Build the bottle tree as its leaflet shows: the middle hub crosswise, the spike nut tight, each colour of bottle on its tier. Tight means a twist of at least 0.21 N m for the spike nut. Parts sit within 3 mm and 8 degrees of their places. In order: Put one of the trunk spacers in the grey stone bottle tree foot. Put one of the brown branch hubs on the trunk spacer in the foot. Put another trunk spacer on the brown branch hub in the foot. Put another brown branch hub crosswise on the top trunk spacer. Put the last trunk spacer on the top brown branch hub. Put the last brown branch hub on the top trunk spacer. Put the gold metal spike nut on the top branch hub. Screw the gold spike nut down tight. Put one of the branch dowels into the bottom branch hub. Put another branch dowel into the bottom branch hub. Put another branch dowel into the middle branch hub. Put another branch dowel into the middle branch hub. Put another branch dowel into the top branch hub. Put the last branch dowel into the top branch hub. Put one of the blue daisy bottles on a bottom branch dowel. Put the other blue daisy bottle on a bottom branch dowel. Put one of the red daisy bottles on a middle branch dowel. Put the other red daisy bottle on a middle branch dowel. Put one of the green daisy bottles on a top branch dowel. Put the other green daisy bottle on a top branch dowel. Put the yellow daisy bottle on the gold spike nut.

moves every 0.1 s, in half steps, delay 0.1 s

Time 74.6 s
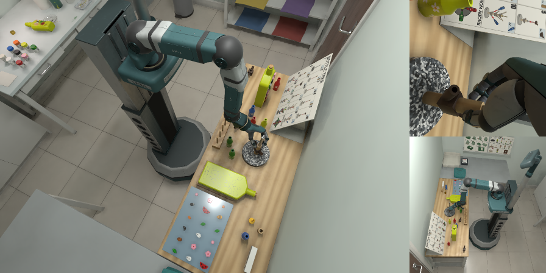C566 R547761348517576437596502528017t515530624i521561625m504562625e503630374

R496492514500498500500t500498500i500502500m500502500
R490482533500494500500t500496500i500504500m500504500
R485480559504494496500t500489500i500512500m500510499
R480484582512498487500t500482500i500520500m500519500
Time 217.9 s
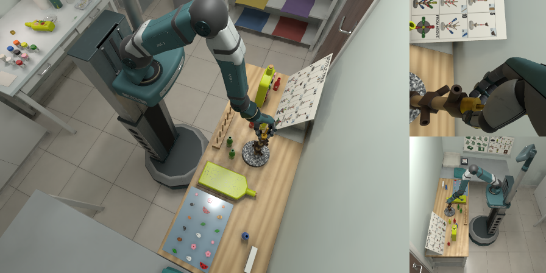C566 R547728347507588453597505525019t515529624i521564625m504563625e490595370

R505502495533536508500
R505502491547554510500
R505502491550566506500
R503502490547570497500
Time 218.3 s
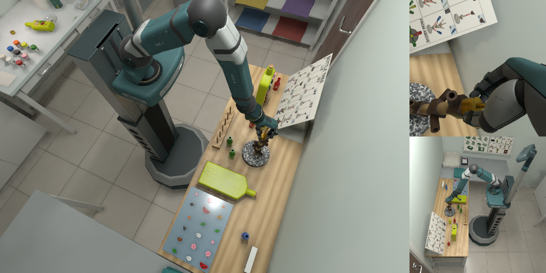C566 R548728347493597476600506498019t513529624i520563625m504562624e489594369

R501502490543572491500t506528489
R499502492542572485500
R497502492541574481500
R496502496526548485500
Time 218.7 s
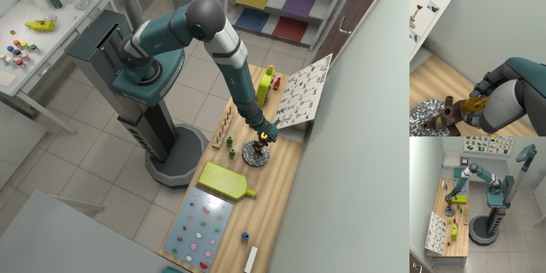C566 R548728346498599512586507450019t512529624i520563625m504563624e488594366

R500502500502502500500t508528489
R502502502489478509500
R502502500493484507500
R502502500
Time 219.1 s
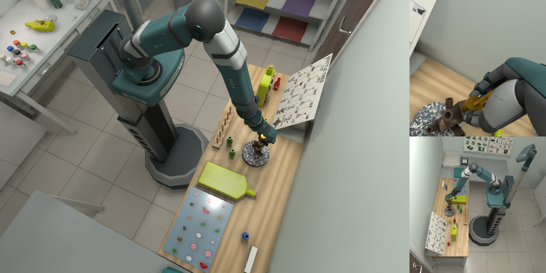C566 R548728346499599514584508447019t514529624i521563625m504562624e488594365

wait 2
Rt503515496i500492498m500496499
Rt500501500i500499500m500499500
Rt500498500i500502500m500502500
Rt500496500i500504500m500505500
Rt501495500i500506500m500507500
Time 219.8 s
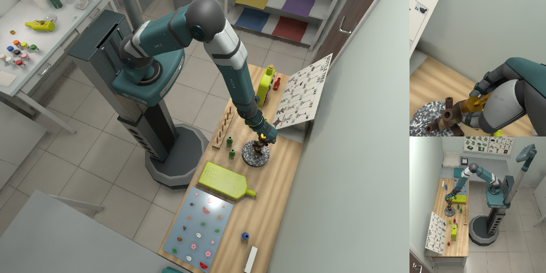C566 R548728346498599514584509447023t514526624i521565625m504564624e488594366

Ri500505500
Rt501498500i500502500m500503501
Rt501500500
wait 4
R500500502
hold
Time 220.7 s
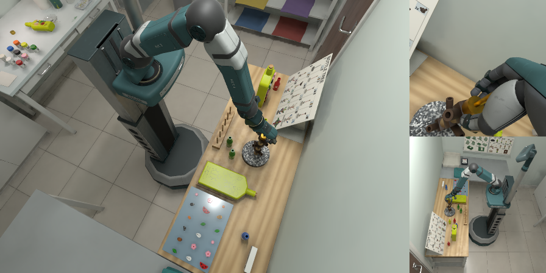C566 R548729346498599514584509447032t515523624i521570625m504570625e488594366

hold
hold
R500492500494488503500
R502486502487474507500
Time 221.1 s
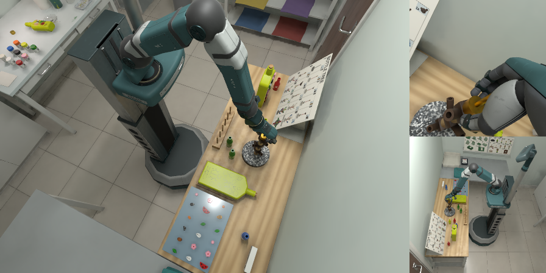C566 R548728346498599513585509448032t515523624i521570625m504570625e488594366

R502486504477458509500
R501492508469444510500
R501498510461434508500
R499504510453430505500
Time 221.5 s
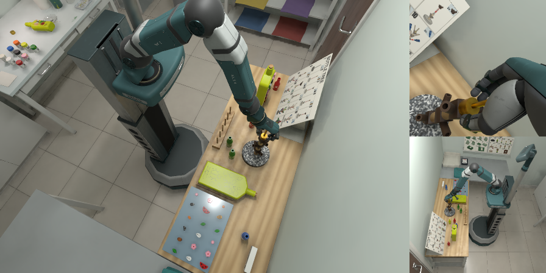C566 R548726347491599491597507478032t515523624i521570625m504570625e488592368

R495508509452434498500
R495508509455444493500
R495506505470466495500
hold
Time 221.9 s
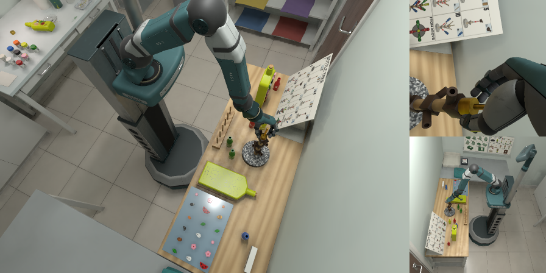C566 R547727347504590457598505521032t515523624i521570625m504570625e489593370

R500502500
hold
Rt500505500i500496500m500495500
hold
Rt500505500i500496500m500495500
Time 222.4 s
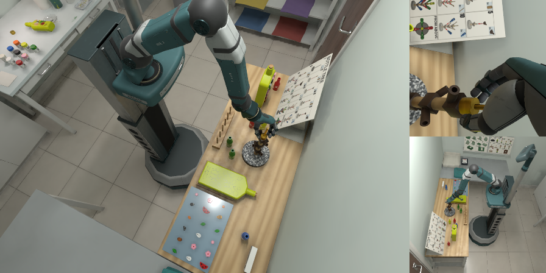C566 R547727347505590456597506523030t515524624i521569625m504569625e490594370

Rt500499500i500496500m500495500
Rt500499500i500496500m500495500
Rt500506499i500498500m500498499
Rt501519495i500492497m500496497
Rt503530490i499485494m500492496
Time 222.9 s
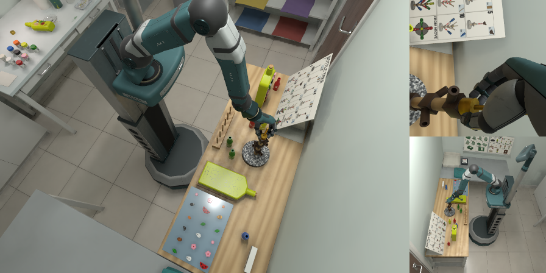C566 R548727347505590456597506523023t515526625i521564625m504564626e490594370

R500500500504504500500t503531488i499482493m501490496
R502500496520524504500t503530488i499481493m501489496
R505502493538546506500
R505502491546560505500
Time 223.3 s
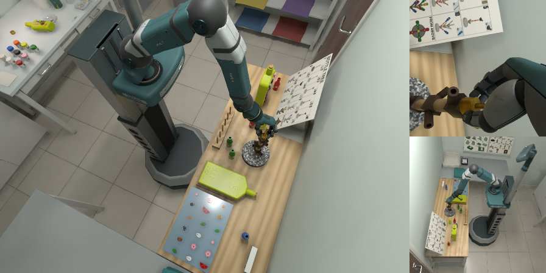C566 R547728347499594465599506512019t514529624i521564625m504563625e489594370

R503502490546566501500t506530488
R501502488543570495500
R499502490540570489500
R495502489538570482500
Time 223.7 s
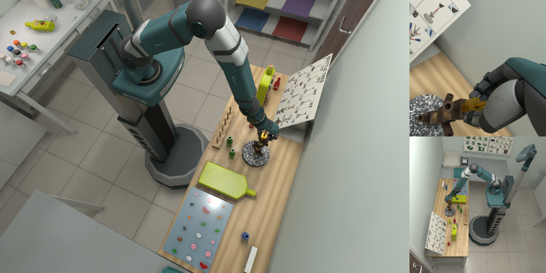C566 R548728347492600501594508466019t513529624i521562624m504563625e488594367

R495502491533562480500t508531488i499484494
R496502496513524493500
R500502500493484507500
R500502500491478509500
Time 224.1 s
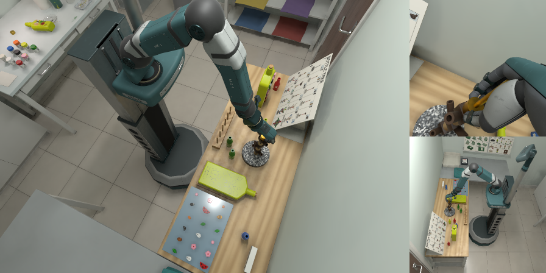C566 R548728346503599517581508442019t513529624i521562625m504563625e488594365

hold
R500502500500498502500
hold
Rt504524492i500488496m500493498
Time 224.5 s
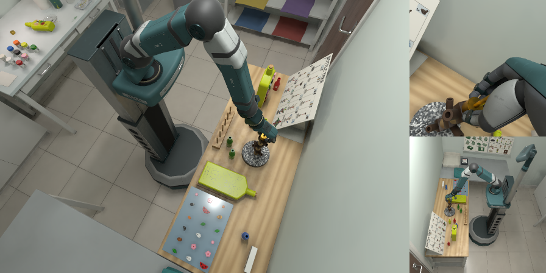C566 R548728346499599513585508448018t515529624i521562625m504563625e488594366

Rt501508498i500496499m500497499
Rt500499500i500501500m500501500
Rt500497500i499503500m500503500
Rt500496500i499505500m500505500
R500500500t500495500i500507500m500507500
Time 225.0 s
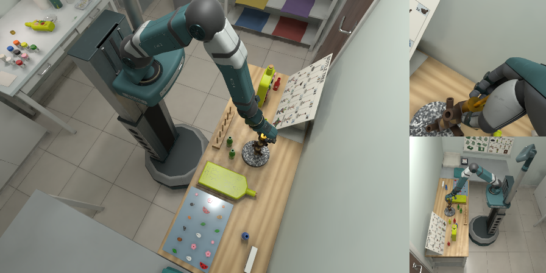C566 R548728346498599513585508448024t515526624i521565625m504565625e488594366

Rt500497500m500504500
Ri501502501
hold
hold
R500494500496490504500
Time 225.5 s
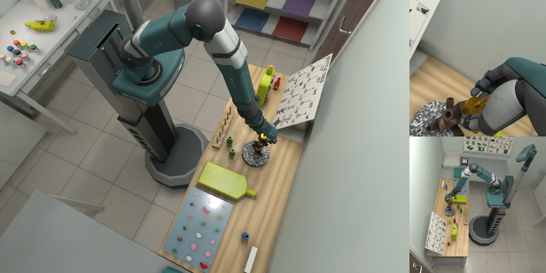C566 R548728346498599513585509448033t515523624i521570626m504570625e488594366

R500490500489478507500t500501500
R502490502481464508500
R501494506473452509500
R501498508465440508500
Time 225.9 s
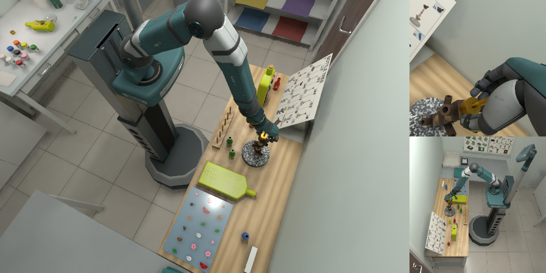C566 R548726346492600501593508464032t515523624i521570626m504570625e488593367

R499502510459436505500
R497506510458438501500
R497508508462448498500
R497506506476470497500
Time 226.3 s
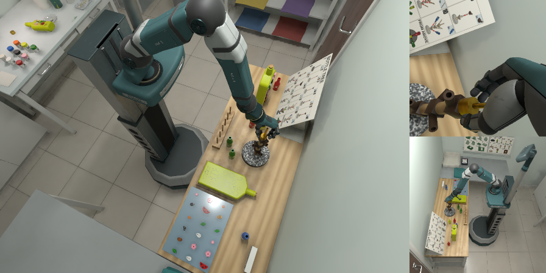C566 R548727347496595469600507507032t515524624i521570626m504570625e488593369

hold
hold
R500500500500500500500t500505500i500493500m500496501
hold
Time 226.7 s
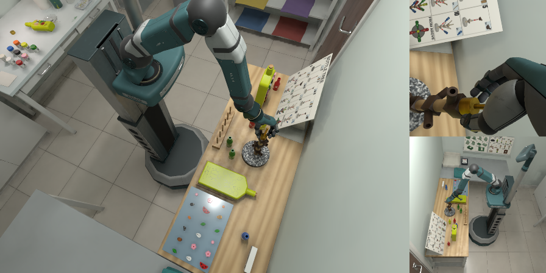C566 R547727347500593462599506515031t515524624i521570626m504570625e489593370

Rt500505500i500493499m500495500
Rt500500499i500498500m500494500
Rm500494500
Rm500497500
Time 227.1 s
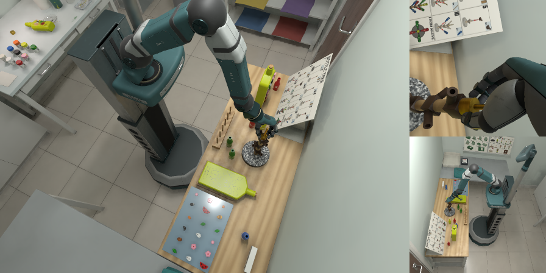C566 R548727347500592462599506515023t515526624i521565626m504564626e489593370

Rt501513497i499491497m500497498
Rt502524493i499484494m500494496
R498500498504506500500
R503502494522530503500t502522493m501493497
R503504490542556505500t502522493i499485494
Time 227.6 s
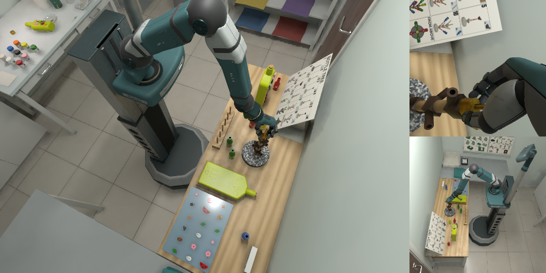C566 R548727347498594465599506511020t515528624i521563625m503563625e489593370

R503502488550572500500t503526491i499484494m501492497
R499502488549578494500t505529490i498483494m500491497
R497500488546580485500t508531488i498483493
R495500487538572482500t509531488i498484494m501490496
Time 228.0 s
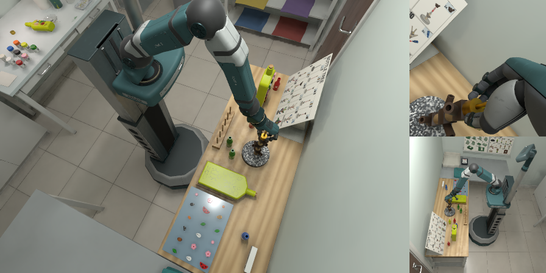C566 R548728347493600504592508462018t510528624i522560625m504563625e489594367

R495502491515528494500t511530489m501489496
R498502496493486507500t512530489
R500502500489478509500
hold
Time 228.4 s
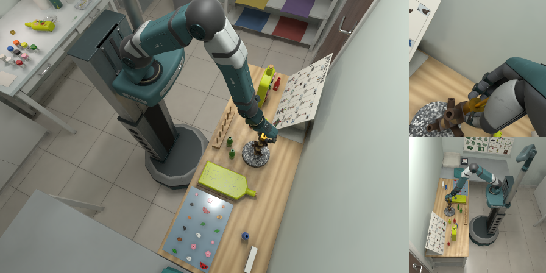C566 R548728346497599512586509450018t511529624i522561625m503564625e488594366

hold
R500500500500500500500t511529488i498482492m501488495
hold
hold
hold
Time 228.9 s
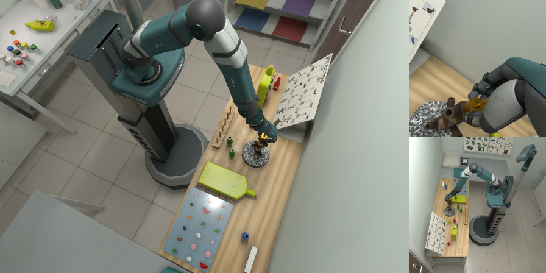C566 R548728346497599510587508452018t512529624i522561625m503564625e488594366

hold
Rt506515496i499491497m501494498
Rt500501500i500500501m500499500
Rt500498500i500502500m500502500
Rt500496500i500504500m500504500
Rt502495500i500507500m500507500
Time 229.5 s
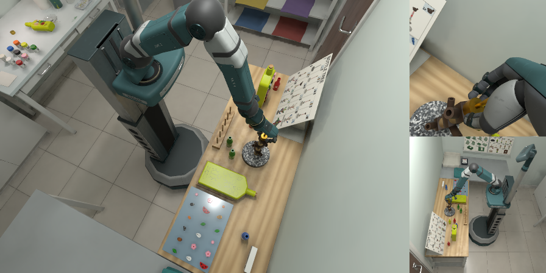C566 R548728347496599510587508452023t511527624i522563625m503566625e488594366

Rt503496500i499508500m501506500
Rt503498500i499505500m501502500
hold
hold
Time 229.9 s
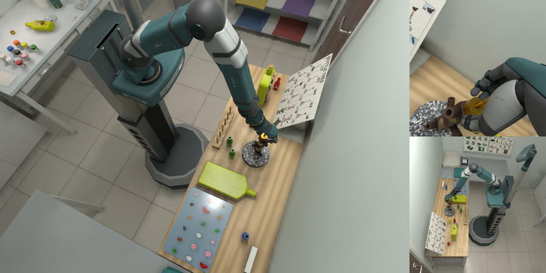C566 R548728346496599510587508452033t514523624i521571625m504571625e488594366

Ri500499500
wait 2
R498496498496492504500
R498492496489482507500
R498492498483470508500
R500494502477458509500
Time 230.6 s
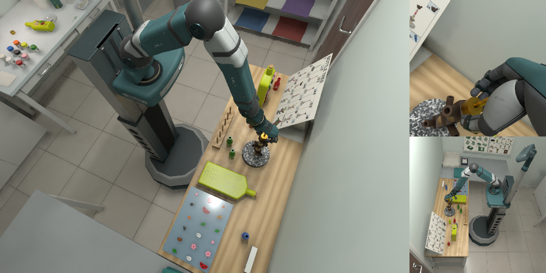C566 R548727346493600507590509457033t514523624i521570625m504570625e488593366

R499498506471448507500
R499500508465444504500
R499504508464446500500
R497508508466452498500
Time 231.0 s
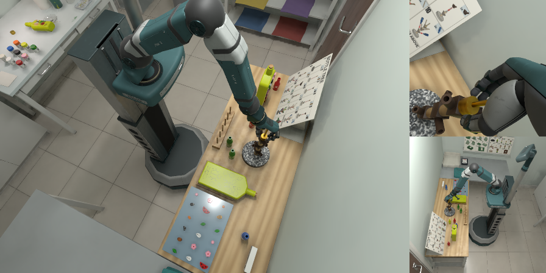C566 R547726346490598482599508490033t514523624i521570625m504570625e488593368

R497508506478472497500
R500504502492490499500
R500500500
hold
